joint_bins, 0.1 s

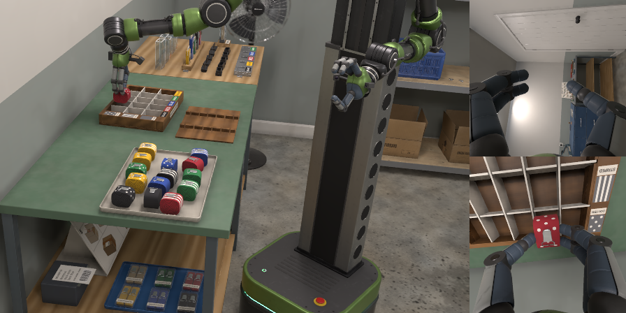R joints 41 33 49 -37 -94 -72, 455 -635 98, 1 1 -100, 84 54 2, 33, tips 0 -26 145, 12 24 146, -12 25 146. L joints 3 -41 136 2 -35 -10, 441 220 349, 99 -6 16, 17 11 -98, 55, tips 0 37 135, 12 -35 135, -12 -36 136. Torso joints 817. Base. Camera 1756 951 845, -70 -56 -44, -65 76 7

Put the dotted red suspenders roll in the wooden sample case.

128 130 120 128 132 132 38 128 128 128 128 128 128 128 128 128 128 128 128 128 128 128 112 128 128 128 128 128 128 128 128 128 128 128 128 128
